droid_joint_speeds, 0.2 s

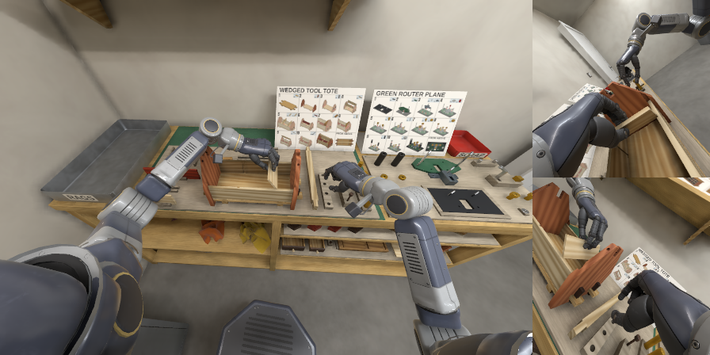R joints 61 32 -65 112 48 -60 -15, 522 -141 158, 38 22 -90, 74 51 44, 11, tips 15 29 124, 15 66 125, 7 43 74, -10 40 66, -21 39 59. L joints 36 62 -64 67 110 -71 -67, 558 64 161, 5 -43 -90, -10 90 -43, 3, tips 15 -38 125, 24 -56 125, 6 -56 125, -10 -43 56, -22 -42 51. Torso joints 623. Base. Head 9 49. Camera 111 12 621, 65 10 -75, 15 -99 0

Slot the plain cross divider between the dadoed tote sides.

[0.00, 0.00, 0.00, -0.01, 0.00, 0.00, 0.00, 0.88, 0.000, 0.000, 0.000, 0.000, 0.000, 0.000, 0.000, 0.000, 0.000, 0.000, 0.000, 0.000, 0.000, 0.000, 0.000, -0.17, 0.44, -0.36, 0.09, -0.24, 0.11, 0.49, 1.00, 0.000, 0.000, 0.000, 0.000, 0.000, 0.000, 0.000, 0.000, 0.000, 0.000, 0.000, 0.000, 0.000, 0.000, 0.000, 0.001, 0.000, 0.000, 0.00, 0.00, 0.00]
